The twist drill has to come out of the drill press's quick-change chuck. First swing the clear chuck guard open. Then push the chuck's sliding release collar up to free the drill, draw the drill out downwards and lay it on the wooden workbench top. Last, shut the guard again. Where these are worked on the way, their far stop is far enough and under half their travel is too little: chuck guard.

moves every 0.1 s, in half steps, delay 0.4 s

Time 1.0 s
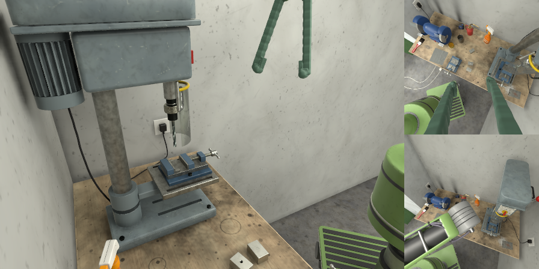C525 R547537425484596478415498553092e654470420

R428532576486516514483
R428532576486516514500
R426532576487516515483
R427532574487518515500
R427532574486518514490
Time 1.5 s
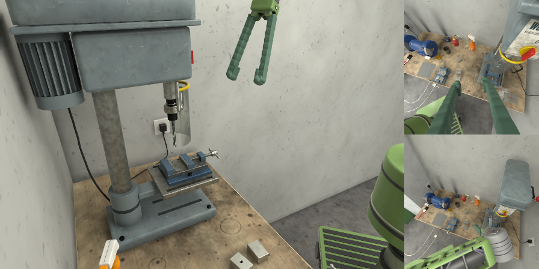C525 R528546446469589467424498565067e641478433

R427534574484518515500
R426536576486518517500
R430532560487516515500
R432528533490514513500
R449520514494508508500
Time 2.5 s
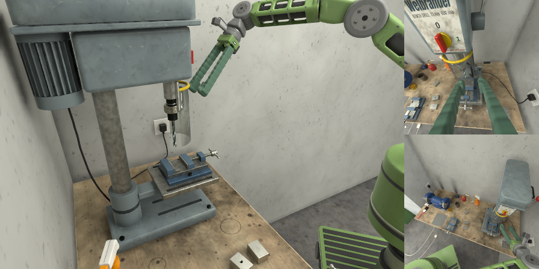C525 R493562476444572460442501582045e621504456

R487504493
R465514481500502500500
R452520474
R456518475500502500479
R469510483
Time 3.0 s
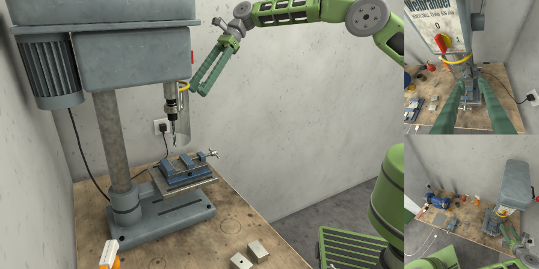C525 R493562475443572460443500582044e621504456

R480506488
R487506493
R494502497
hold
R500498500501500501484
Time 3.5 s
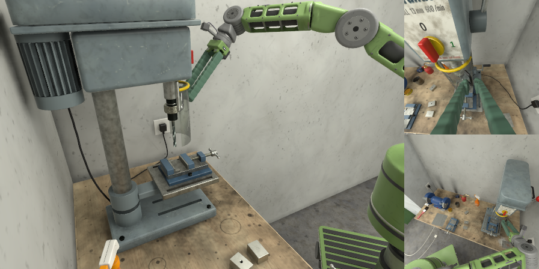C525 R483566469443572461444500583016e614511454

R500500500
hold
hold
hold
hold
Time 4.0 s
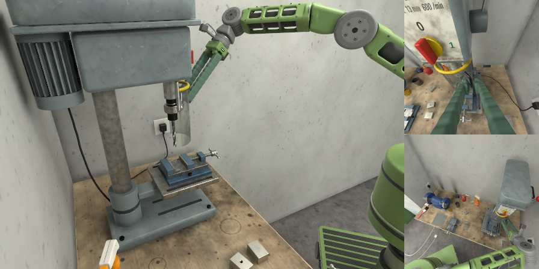C525 R482566469443572461444500583016e614511454

hold
hold
R503500500499502499500
R523500497499510501500
R542500495500518500500
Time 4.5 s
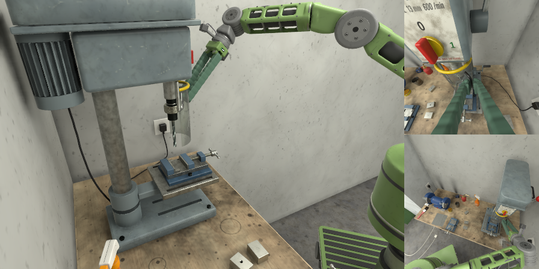C525 R482566469443572461444499583007e614511454

R562500487501522499500
R567500477500524497500
R568500467497526497500
R573500451497530497500
R573500437499534499500
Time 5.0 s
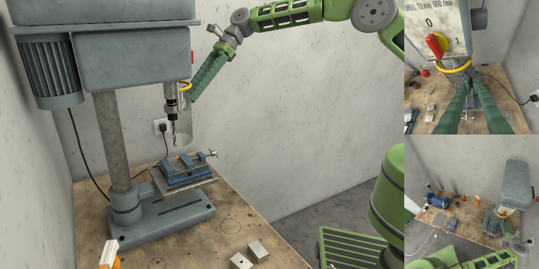C525 R488566468438572467453499588007e621500450

R563500424500534497500
R550500420499532496500
R530500428497526497500
R518502438497522500500
R512502444499520499500
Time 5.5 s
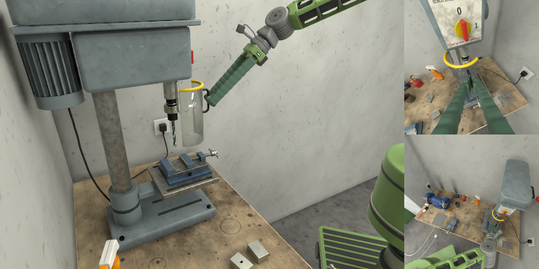C525 R509566455431571491486499599007e650473428

R505502445499518499500
R499502448499516499500
R496502450499516499500
R493502450500516500500
R488502448500518500500
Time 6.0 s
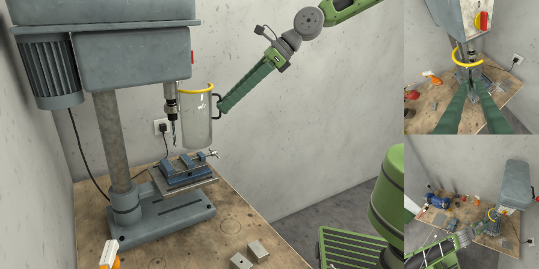C525 R515566439431572507510499599007e659468417

R484502443500522500500
R479502450500520500500
R481502460500516500517
R486502477499508501500
R492500491
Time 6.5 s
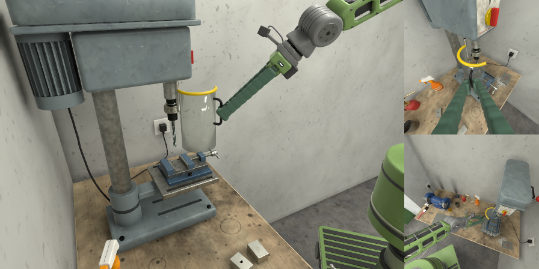C525 R513566425434572520528500596007e657468410

hold
hold
hold
hold
hold
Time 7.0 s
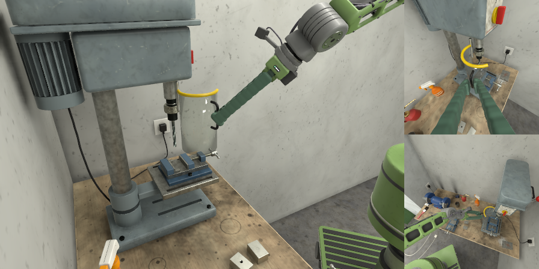C525 R510566419435572525536500593019e653470407

R528498492499500499500
R555498485497500500500
R559514501487496504500
R545540523476494510500
R518544541473494518500
R502532542474496522510
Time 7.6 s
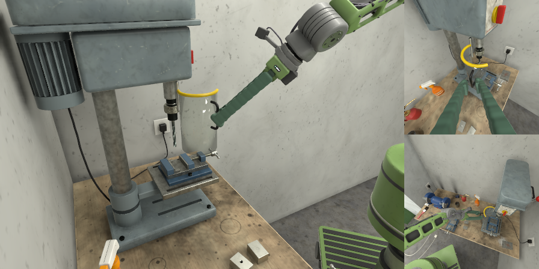C525 R514566418435572524535501594024e659468408

R497522534474498525500
R493518530473498524521
R494514525473498524500
R497512517471498522526
R498508513471498522500
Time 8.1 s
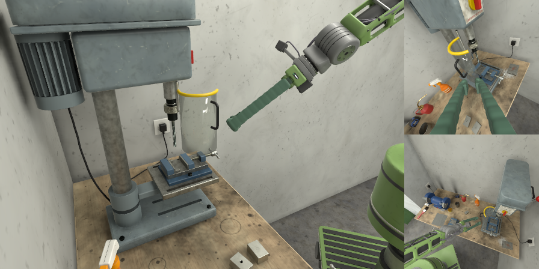C525 R522574426424564506529525592024e664466414

R500508508470498521520
R501508507469496519500
R501508507469496519518
R500510511469498519500
R496510518469500519529
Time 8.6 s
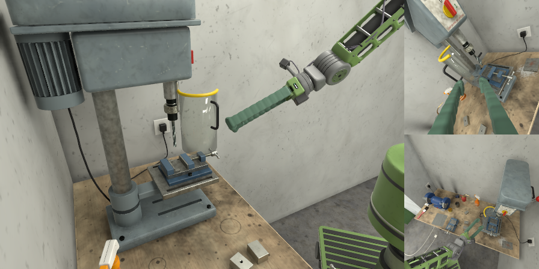C525 R521577431412546490519554582059e656469422

R490514527469500519500
R483520537469502519532
R475522544470504521500
R473522541470504521530
R473518535469502519500
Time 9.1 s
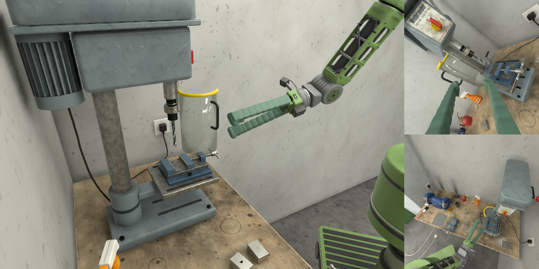C525 R521580435406524478506578562091e642478434

R471514528467500518517
R470512521467498518500
R466512514467500515500
R456512509466502514500
R443514508467506512500
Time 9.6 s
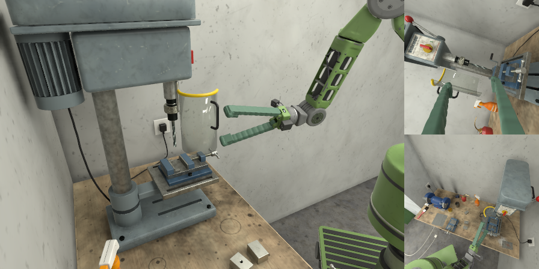C525 R514585445403500476491593536136e623497449

R426522508470512510500
R415524505476518507500
R419518501484518504500
R432512499492514500500
R462506501
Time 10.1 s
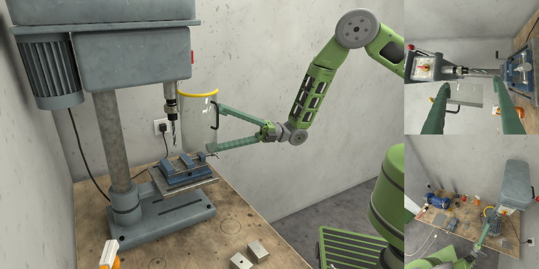C525 R501589449404480480479598506140e608516450

R487500498
hold
hold
R473500498
R449498497
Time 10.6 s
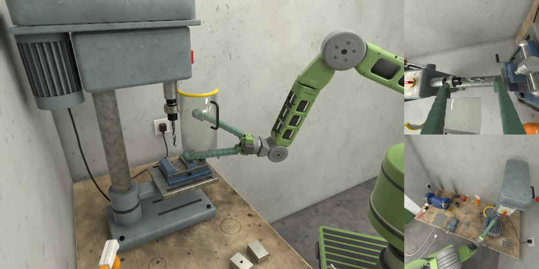C525 R485593449403476492476597498140e601524443

R448500495
R463500497
R480492500
R492486500
R497482500
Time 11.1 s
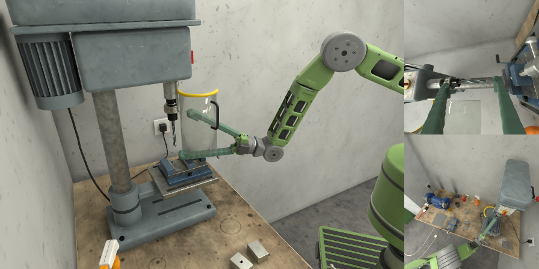C525 R478592448403476492476597498140e599526441

R497478500
R497478500
R497482500
R497490500
R497498500500500500495
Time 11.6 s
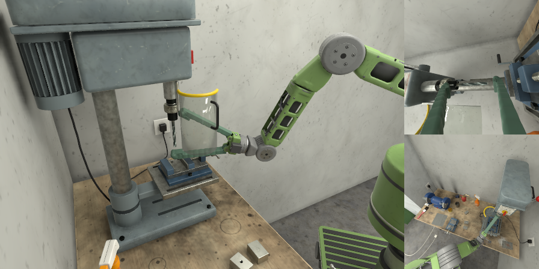C525 R474590448403476493476597498139e599525440

R500504500
R501504499500500500488
R501502499501500501500
R503502497504500504480
R503506494508502506500
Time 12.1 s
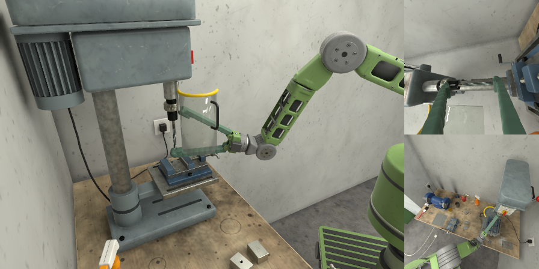C525 R474590448403476493476597498139e599525440

R503512494510504504484
R503510494510504504500
R500510494513504504490
R499512493516504502500
R497514494516504499488
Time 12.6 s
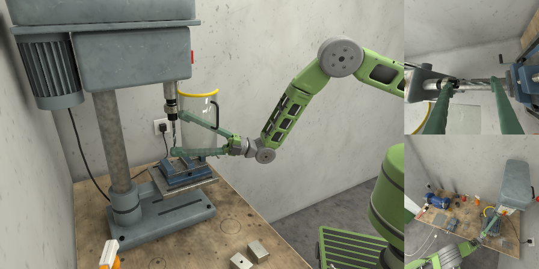C525 R474591448404473493473596501119e598529440

R499510496516504496500
R497510497514504492488
R494508497511502489500
R493510499509502486489
R494510500507502485500
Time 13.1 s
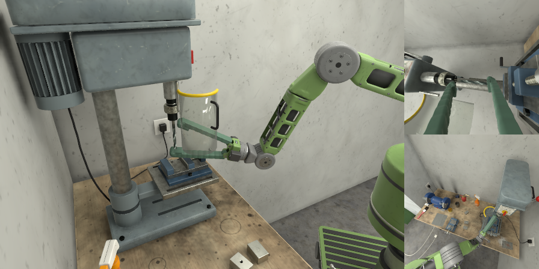C525 R474595446404472493471594516096e596532439

R494508500506500486490
R494508500506500486500
R496508501506500486490
R497508500504500487500
R499508501506500489490
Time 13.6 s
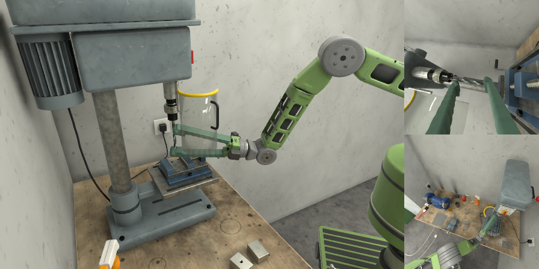C525 R473597445402484493483595526079e599525438

R499510501504500490500
R499508501504500493490
R497504500504500493500
R499504501504500493500
R500504500504500496500
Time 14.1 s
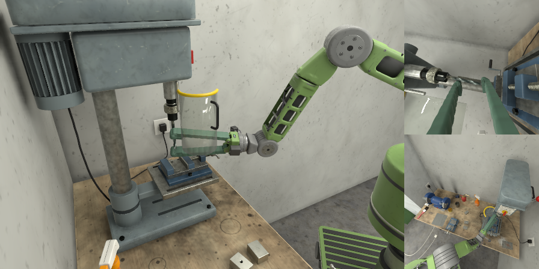C525 R472600445400495492493595531060e601520438

R500506503504500499494
R499504501504500499500
R499502501506500497500
R500502500506500497500
R501504501506500497493
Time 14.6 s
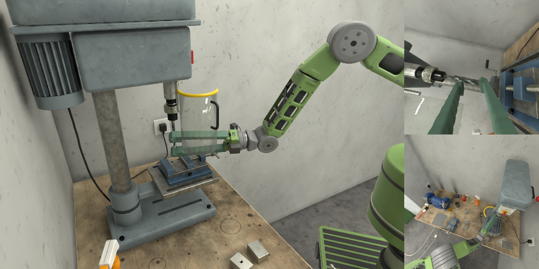C525 R472601446400501492498594534051e602518438

R501504501507500499500
R500504500507500499500
R500504500507500499500
R500504500509500497493
R500504500510500499500
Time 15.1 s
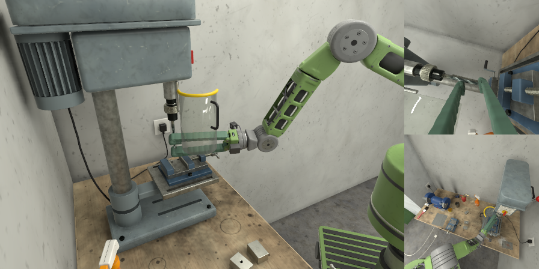C525 R472602446400503492500592539040e603517438

R500504500510500499500
R499504501510500499500
R500504500513500499494
R501504501514498500500
R501504501516498499500
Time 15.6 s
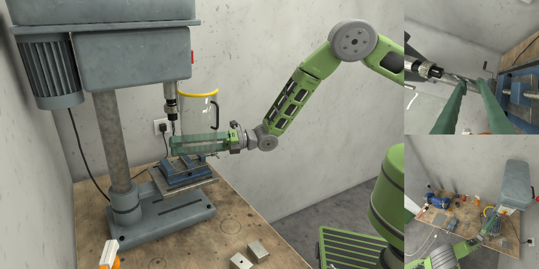C525 R472604446400505493501588547032e603517438

R500506503517500497497
R500506500517500497493
R500506500518498499500
R500506503521498499500
R500506503521498499500
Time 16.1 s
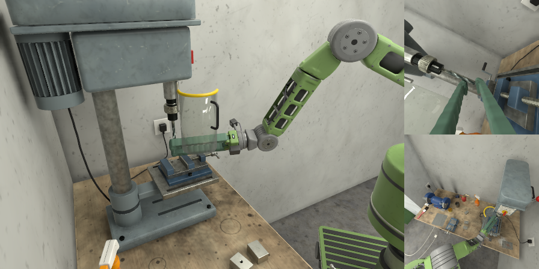C525 R472605447401507493502581558026e603517438

R500502500520498497500
R499502501520498497500
R500502503521498499500
R500502503523498497500
R500502503520498497500
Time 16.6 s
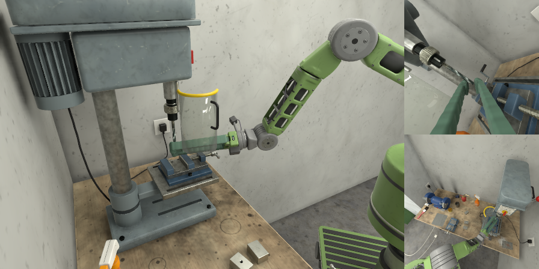C525 R472607447401510493502569572019e603516438

R500500503513498499500
hold
hold
R500500500500500500495
hold
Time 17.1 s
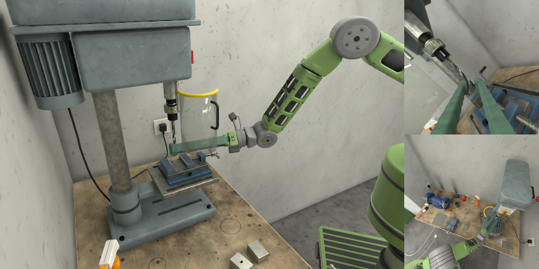C525 R472607447401513493501554584020e604515438

R500500500
hold
hold
hold
hold
hold
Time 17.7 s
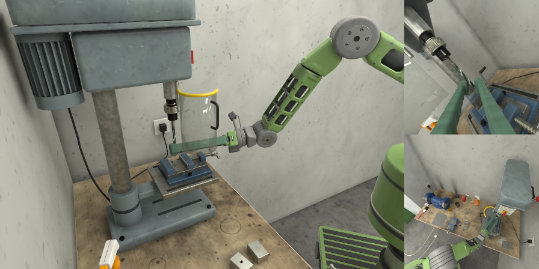C525 R471607448401513493501553585020e604515438

R500498503500500500500
R500500503513498499500
R499500504525496497500
R500500503518498499500
R501500501507500499497
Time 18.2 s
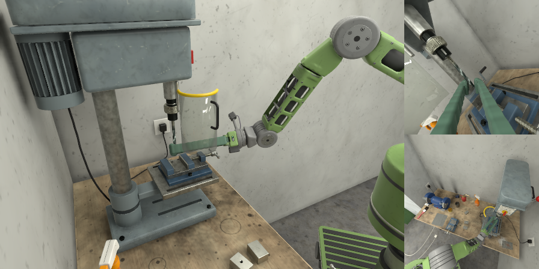C525 R471607447401514493501552586017e604515438

hold
R500498500499500499493
R500500500497500500493
R499500499499500501493
hold
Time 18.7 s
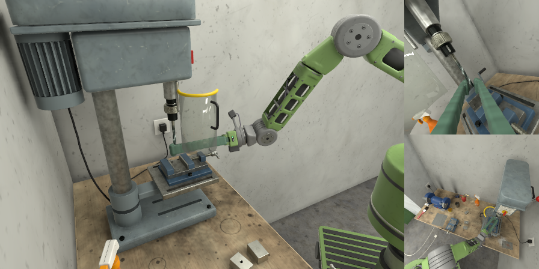C525 R472607448401516493500540592015e605514438

hold
hold
hold
hold
R500500506499500499500
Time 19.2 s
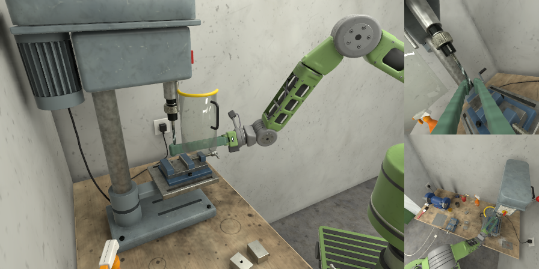C525 R471607447401515493500539592013e604514437

R500500500513498499500
R501500493524496499500
R502502490531494500494
R502502490530494502495
R501502493517496500500
hold
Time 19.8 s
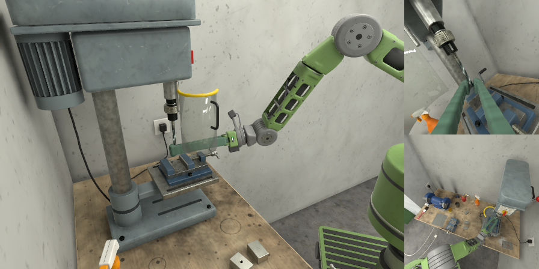C525 R471607447402517493498531595010e605513437

hold
hold
hold
hold
R500512500
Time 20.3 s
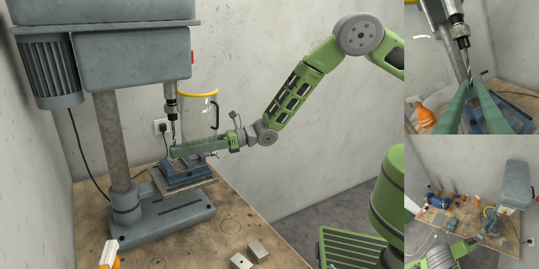C525 R472607445402517492495514599005e605513436

R501522499
R504524501500502500500
R508518509500504497500
R522506523499508493500
R535494536500512489500
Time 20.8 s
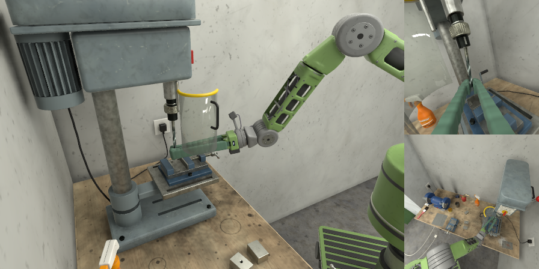C525 R472610445402518492495515599005e604515436

R550488540500514486500
R563486539499516482500
R575486533496516476500
R585488524493516473500
R595494508492514469500
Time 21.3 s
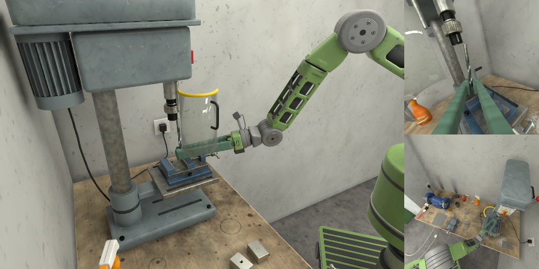C525 R479611452403525501505515599005e608508436

R596500493490512465500
R591508478490510465500
R582516470490508465500
R573524465493506462500
R563528467496504462500
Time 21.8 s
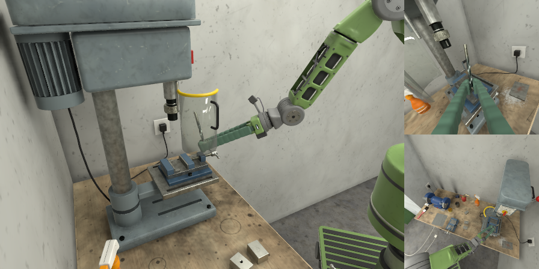C525 R503609456414549511522517596005e626488431

R554530469499502462500
R546534475502500462500
R537536481505494462500
R534538483507490465500
R533538485506486466500
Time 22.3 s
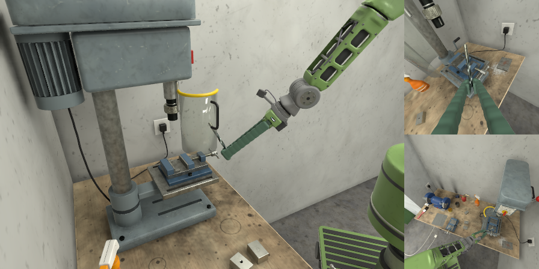C525 R522615448435575512532513594005e636479424

R531538486506482469500
R527538485503478472500
R524536485502474473500
R523536483502470476500
R523536480500470480500
